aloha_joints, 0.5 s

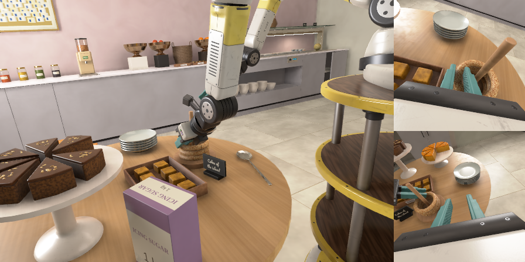R joints 34 50 10 109 102 35 15, 694 -222 830, 66 49 -57, 60 -80 0, 36. L joints 7 66 4 103 135 37 -3, 720 16 723, 61 -52 -60, -64 -77 0, 21. Camera 442 743 1021, 28 -91 -32, -96 -27 -7
[0.122, 1.159, 0.072, 1.795, 2.364, 0.652, -0.050, 0.19, 0.588, 0.867, 0.181, 1.908, 1.780, 0.605, 0.268, 0.33]

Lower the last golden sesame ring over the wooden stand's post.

[0.121, 1.164, 0.074, 1.792, 2.374, 0.646, -0.064, 0.29, 0.588, 0.867, 0.182, 1.907, 1.779, 0.604, 0.269, 0.33]
